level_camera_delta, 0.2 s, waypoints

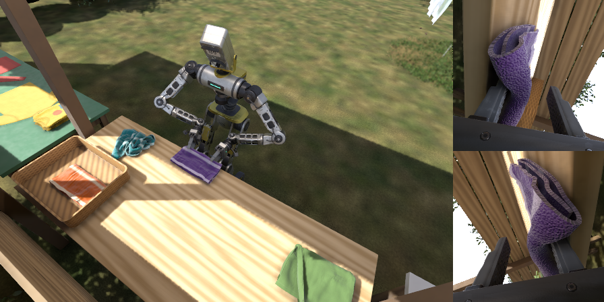R -172 1090 952, -23 20 -95, 11 98 18, 50. L -24 1091 859, -59 21 -78, -11 -98 -18, 50. Base. Camera 1936, 4 75 66, 100 -6 0

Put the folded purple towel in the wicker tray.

R500506500500500500495 L499505498500500500495 B500500500
